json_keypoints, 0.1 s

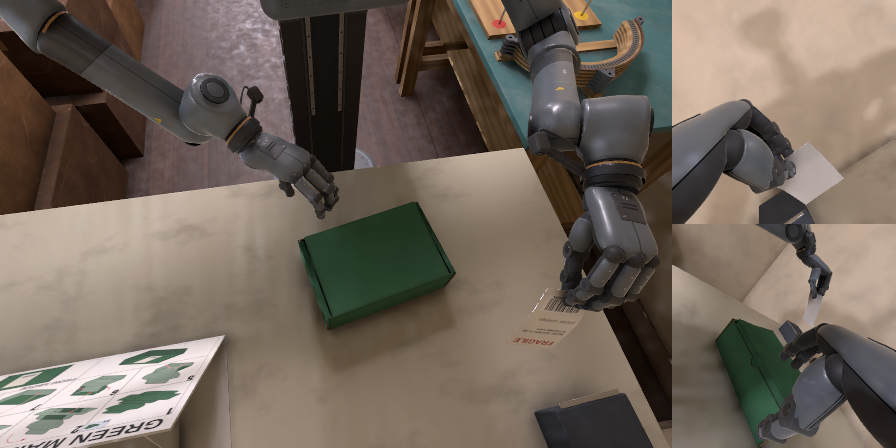R 411 -118 938, 30 24 -92, 59 71 38, 77, tips 16 0 124, 28 93 125, 6 93 124, -17 93 121. L 695 177 1056, 51 -33 -80, -81 14 -57, 0, tips 17 -40 123, 24 -53 123, 6 -52 124, -13 -49 120. Base. Camera 776 -147 1520, -45 10 -89, 20 98 1
{"right": {"points": [375.7, -146.7, 1048.4, 382.6, -152.1, 919.3, 439.8, -83.1, 955.7], "thumb": [16.5, 0.0, 123.6], "index": [27.8, 93.4, 125.0], "middle": [5.6, 93.3, 124.5], "ring": [-16.8, 93.4, 120.9]}, "left": {"points": [634.5, 216.1, 1151.6, 687.3, 178.2, 1050.3, 703.5, 175.5, 1061.7], "thumb": [16.9, -39.6, 122.5], "index": [24.0, -52.9, 123.2], "middle": [5.6, -52.1, 124.3], "ring": [-12.8, -49.2, 120.2]}, "base": [0.0, 0.0, 0.000]}

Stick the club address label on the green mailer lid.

{"right": {"points": [405.7, -151.7, 1057.8, 409.2, -163.0, 929.0, 456.3, -84.2, 959.7], "index": [28.1, 93.8, 124.9], "middle": [5.6, 93.5, 124.5], "ring": [-17.1, 93.6, 120.8]}, "left": {"points": [610.1, 165.9, 1172.4, 659.7, 136.5, 1066.6, 676.7, 134.8, 1077.0], "thumb": [17.7, -45.7, 120.8], "index": [24.1, -48.8, 121.6], "middle": [5.6, -49.3, 123.3], "ring": [-12.9, -49.2, 120.0]}}
